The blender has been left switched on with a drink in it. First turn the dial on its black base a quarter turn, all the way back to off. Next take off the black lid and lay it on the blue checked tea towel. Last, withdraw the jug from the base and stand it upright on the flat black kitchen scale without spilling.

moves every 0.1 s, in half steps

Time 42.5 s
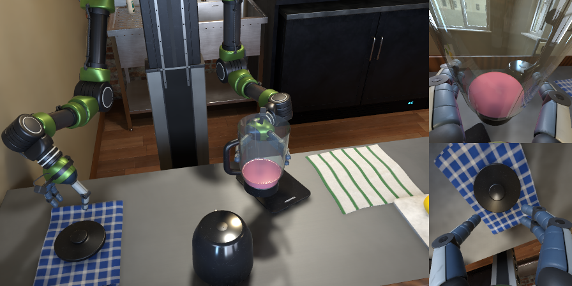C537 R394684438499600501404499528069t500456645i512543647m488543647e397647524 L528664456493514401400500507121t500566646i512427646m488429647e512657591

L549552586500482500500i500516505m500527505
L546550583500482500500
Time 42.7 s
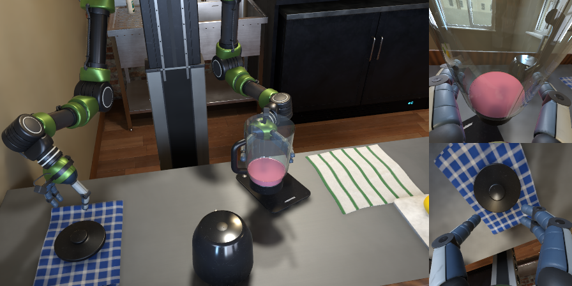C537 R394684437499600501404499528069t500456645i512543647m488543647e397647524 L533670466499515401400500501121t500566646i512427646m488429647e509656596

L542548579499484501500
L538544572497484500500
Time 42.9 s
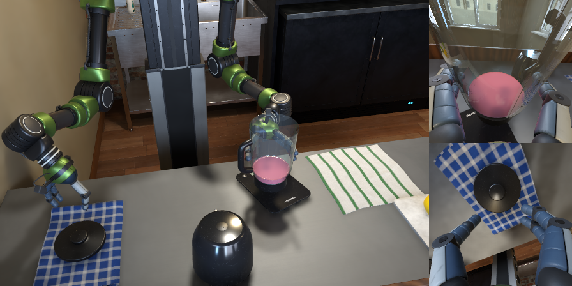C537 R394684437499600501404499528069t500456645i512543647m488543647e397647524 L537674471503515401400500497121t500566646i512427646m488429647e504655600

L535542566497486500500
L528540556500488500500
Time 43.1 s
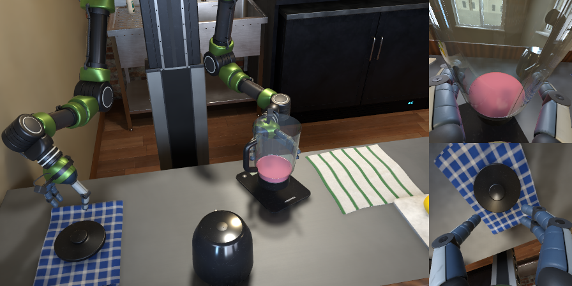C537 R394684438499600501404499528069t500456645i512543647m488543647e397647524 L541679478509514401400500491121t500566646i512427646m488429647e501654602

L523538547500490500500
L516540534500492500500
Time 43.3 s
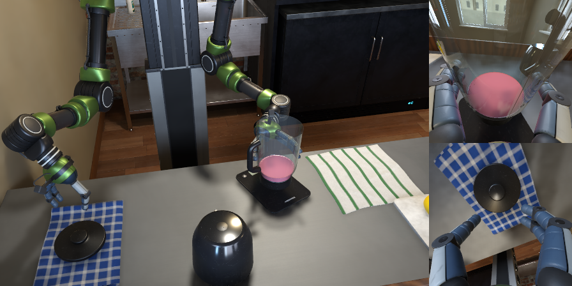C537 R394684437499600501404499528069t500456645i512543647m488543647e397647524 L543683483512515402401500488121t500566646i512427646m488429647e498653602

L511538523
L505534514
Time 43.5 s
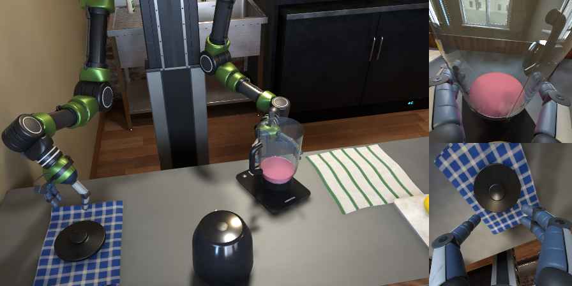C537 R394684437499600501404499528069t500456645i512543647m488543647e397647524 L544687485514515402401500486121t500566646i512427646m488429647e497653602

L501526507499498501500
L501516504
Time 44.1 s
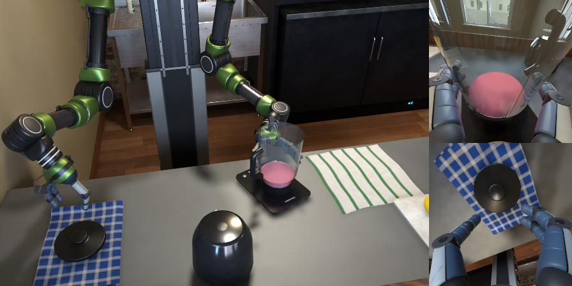C537 R394684437499600501404499528069t500456645i512543647m488543647e397647524 L545691486514514402401500485121t500566646i512427646m488429647e498654602

L500496503
hold
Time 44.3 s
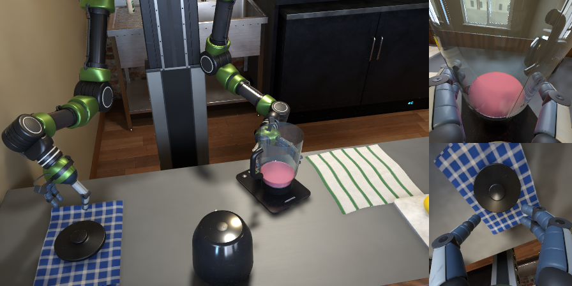C537 R394684437499600501404499528069t500456645i512543647m488543647e397647524 L545691486514515402401500485121t500566646i512427646m488429647e498654602

R497498503
hold
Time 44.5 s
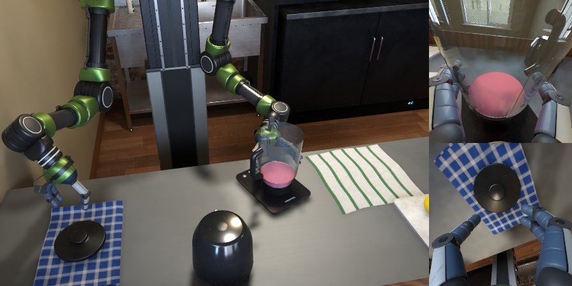C537 R394684437499600501404499528069t500456645i512543647m488543647e397647524 L545691486514515402401500485121t500566646i512427646m488429647e498654601

hold
hold
L498496504
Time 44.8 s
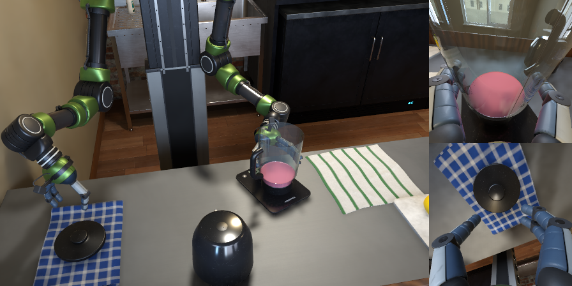C537 R393684437499600501404499528069t500456645i512543647m488543647e397647524 L545691486514515402401500485121t500566646i512427646m488429647e498654601

L500500503i500515504
L500506503
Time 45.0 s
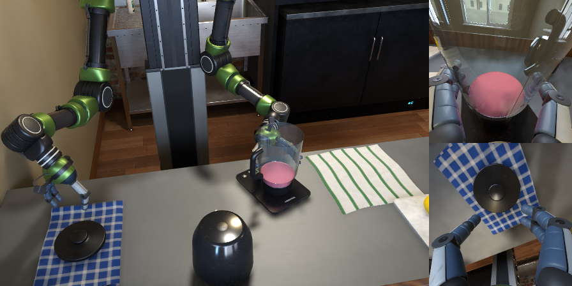C537 R393684437499600501404499528069t500456645i512543647m488543647e397647524 L545692486514515402401500485121t500566646i512427646m488429647e498654601

L500508503
L500510503
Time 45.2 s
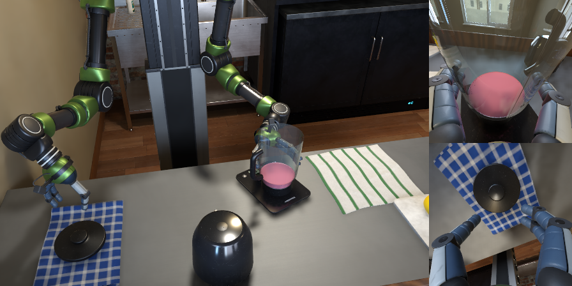C537 R393684437499600501404499528069t500456645i512543647m488543647e397647524 L545693486514515402401500485121t500566646i512427646m488429647e498654601

L500510503
L500510503
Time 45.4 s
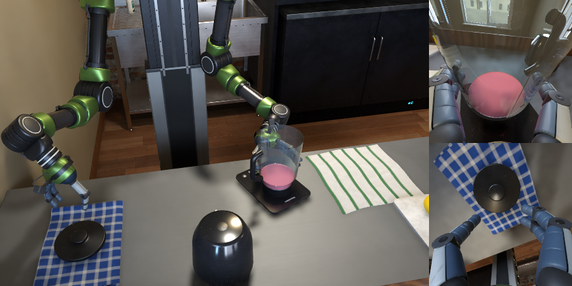C537 R393684437499600501404499528069t500456645i512543647m488543647e397647524 L545694485514514402401500485121t500566646i512427646m488429647e499654601

L498508504
L498510504
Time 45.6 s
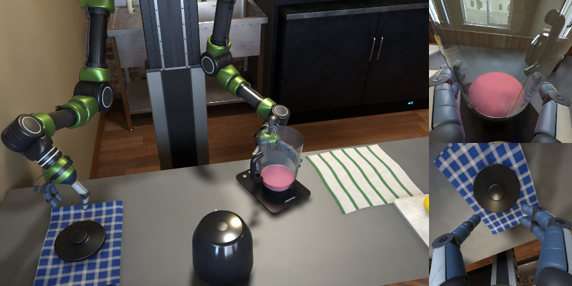C537 R393684437499600501404499528069t500456645i512543647m488543647e397647524 L545695485514514402401500485121t500566646i512427646m488429647e499654600

L500496503
L498494504
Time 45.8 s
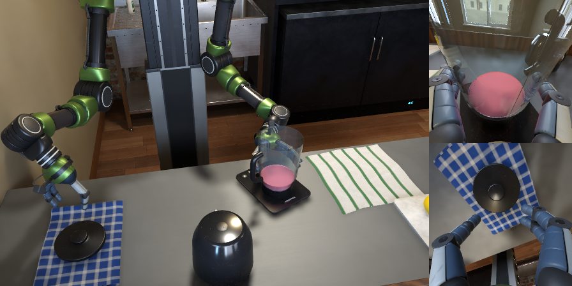C537 R393684438499600501404499528069t500456645i512543647m488543647e397647524 L545695485514514402401500485121t500566646i512427646m488429647e499654600

hold
hold
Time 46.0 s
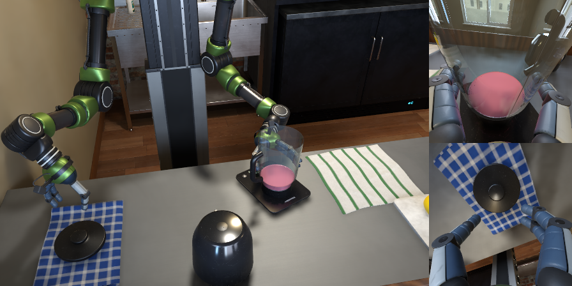C537 R393684437499600501404499528069t500456645i512543647m488543647e397647524 L545695485514515402401500485121t500566646i512427646m488429647e499654601

hold
hold
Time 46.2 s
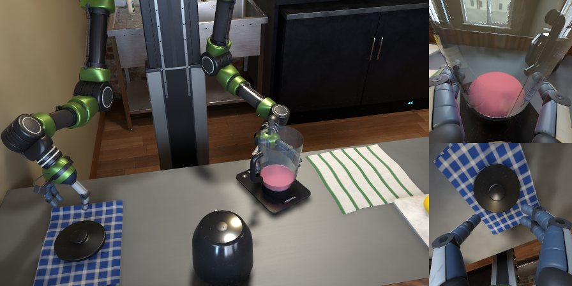C537 R393684437499600501404499528069t500456645i512543647m488543647e397647524 L545695485514515402401500485121t500566646i512427646m488429647e499654601

L500498503t500482503i500510503m500520504
Lt500495501i500503501m500506502
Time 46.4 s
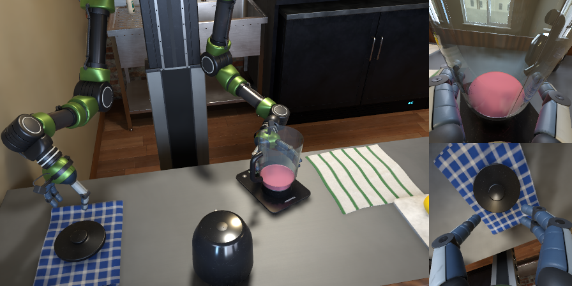C537 R393684437499600501404499528069t500456645i512543647m488543647e397647524 L545695485514514402401500485121t500566646i512427646m488429647e499654601

Lt500501500i500499500m500499500
Lt500502500i500498499m500498500
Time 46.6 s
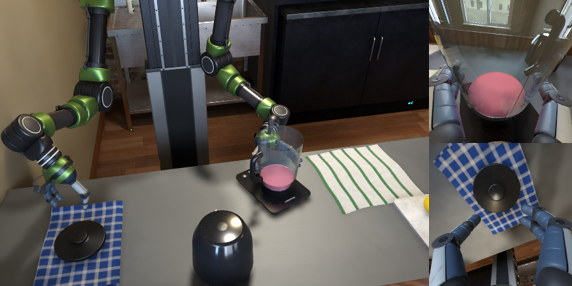C537 R393684438499600501404499528069t500456645i512543647m488543647e397647524 L545694485515514402401500485124t500568646i512426646m488428647e499654601

Lt500503501i500497499m500497500
L500500503t500504501i500496498m500496499
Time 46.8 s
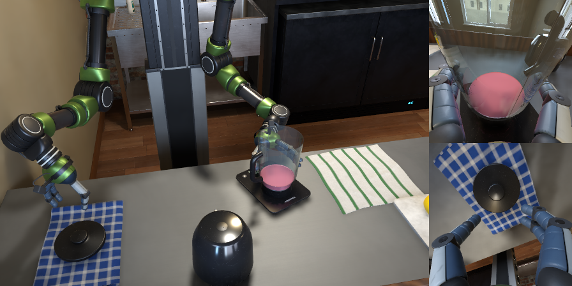C537 R393684438499600501404499528069t500456645i512543647m488543647e397647524 L545694485514514402401500485126t500570646i512424645m488426646e499654601

Lt500515494i500488493m500488493
Lt500515492
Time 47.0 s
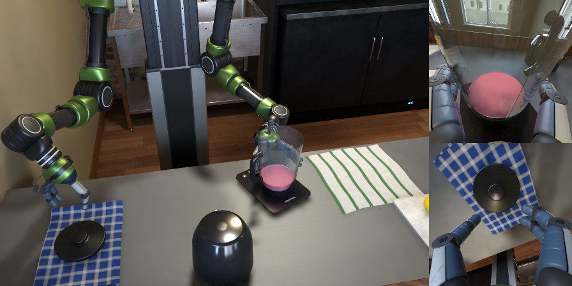C537 R393684438499600501404499528069t500456645i512543647m488543647e397647524 L545694485514514402401500485126t500575645i512420643m488422645e499654601

Li500494496m500492495
hold
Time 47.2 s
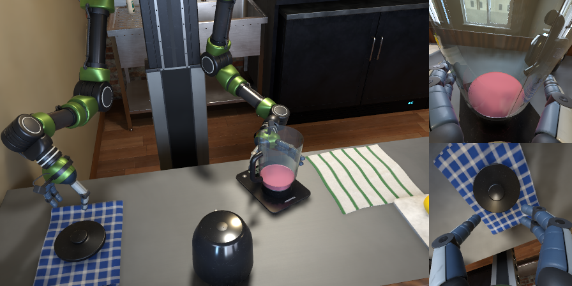C537 R393684438499600501404499528069t500456645i512543647m488543647e397647524 L545694485514514402401500485126t500584640i512414639m488416640e499654601

L501498507
L500498520500504500500
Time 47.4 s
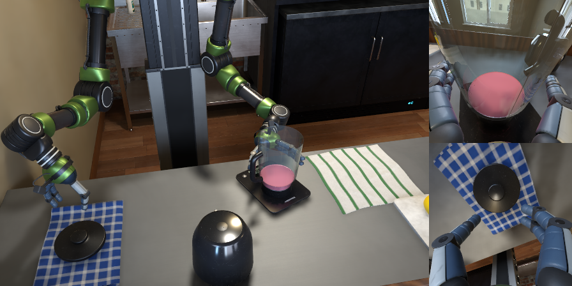C537 R393684438499600501404499528069t500456645i512543647m488543647e397647524 L545694485514514402401500485126t500586639i512414639m488415640e499654601

L498498538500506500500
L499494559500510500500
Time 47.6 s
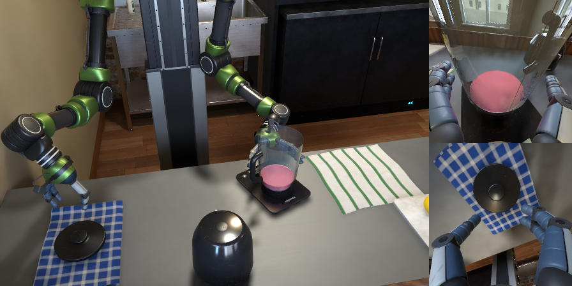C537 R393684437499600501404499528069t500456645i512543647m488543647e397647524 L544694488513514402401500487126t500586638i512414639m488415640e497654601

L500490575500512500500
L502484584500514500500
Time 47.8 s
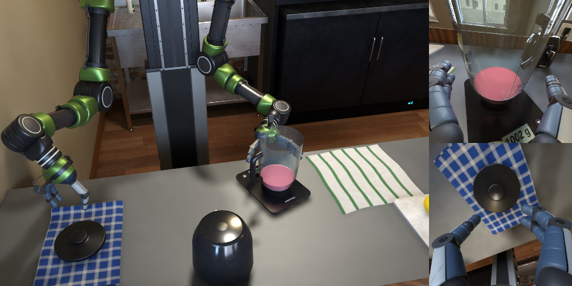C537 R393684438499600501404499528069t500456645i512543647m488543647e397647524 L544694493510514402401500490126t500586638i512414639m488415640e493653600

L505482584500516500500
L508480575500514500500
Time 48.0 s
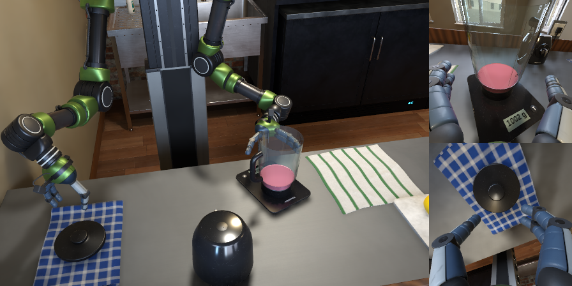C537 R393684438499600501404499528069t500456645i512543647m488543647e397647524 L544692502504514401400500495126t500586638i512414639m488415640e490652597

L508480564500512500500
L509482553500510500500
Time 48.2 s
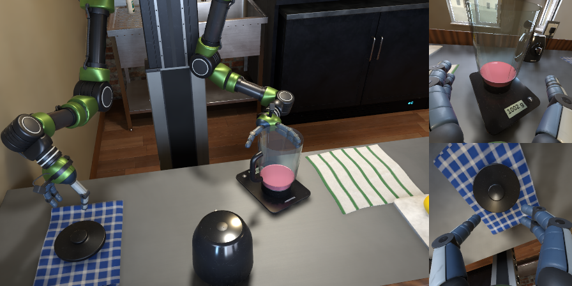C537 R393684438499600501404499528069t500456645i512543647m488543647e397647524 L545690508501514401400500499126t500586638i512414639m488415640e487652594

L508484540
L507490524500504500500
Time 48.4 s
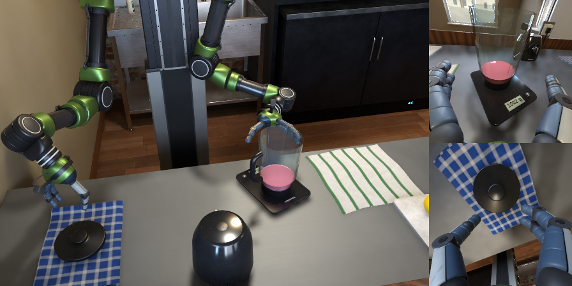C537 R393684437499600501404499528069t500456645i512543647m488543647e397647524 L545689512498514401400500502126t500586638i512414639m488415640e487652592

L503494511
hold
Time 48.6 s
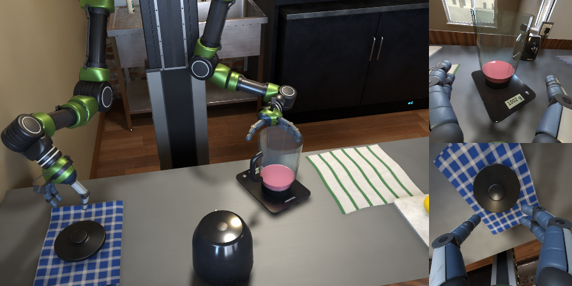C537 R393684438499600501404499528069t500456645i512543647m488543647e397647524 L546688513498515401400500502126t500586638i512414639m488415640e487652591

hold
hold
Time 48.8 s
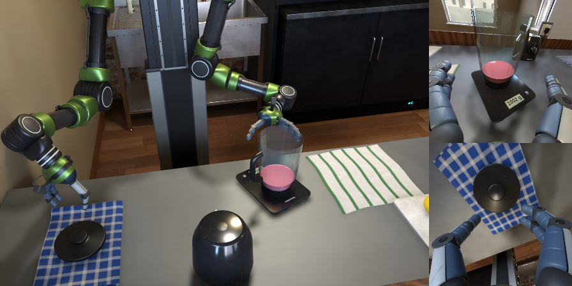C537 R393684438499600501404499528069t500456645i512543647m488543647e397647524 L546688513497515401400500503126t500586638i512414639m488415640e487652591

hold
hold
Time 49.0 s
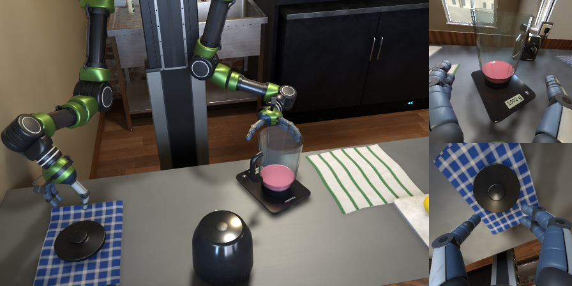C537 R393684438499600501404499528069t500456645i512543647m488543647e397647524 L546688513497515401400500503126t500586638i512414639m488415640e487652591

L501500501
hold
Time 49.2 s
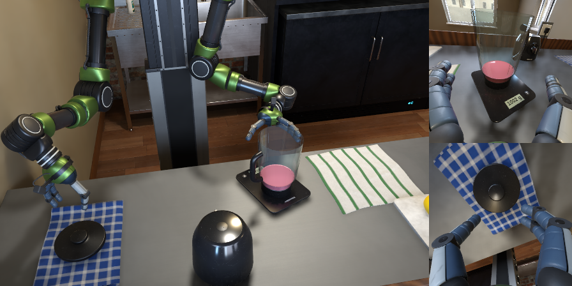C537 R393684438499600501404499528069t500456645i512543647m488543647e397647524 L546688513497515401400500503126t500586638i512414639m488415640e487652591

hold
hold
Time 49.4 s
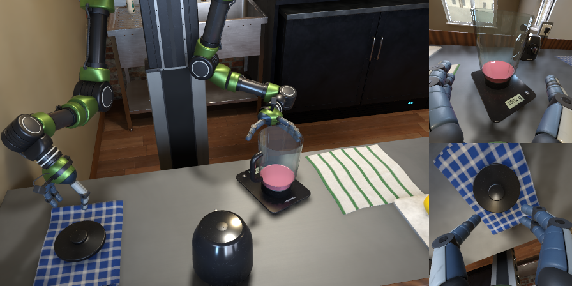C537 R393684438499600501404499528069t500456645i512543647m488543647e397647524 L546688513497515401400500503126t500586638i512414639m488415640e487652591

done
